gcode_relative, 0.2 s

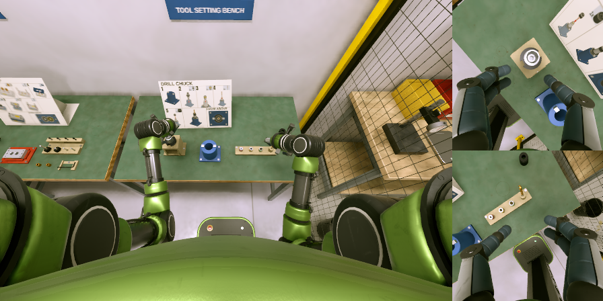R 453 -235 1126, 32 -18 -93, -47 -88 1, 53, tips 0 -36 146, 12 35 147, -12 35 147. L 547 293 1071, 23 25 -94, 74 -68 0, 53, tips 0 36 146, 12 -35 146, -12 -35 146. Base. Head 0 63. Camera 96 0 1809, 45 0 -89, 0 -100 0

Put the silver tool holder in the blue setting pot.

T1 G91 G1 X0.0 Y0.0 Z0.0 A0.0 B0.0 C0.0 S54.1
T2 G91 G1 X16.5 Y10.2 Z-23.8 A-0.2 B0.4 C3.3 S53.8
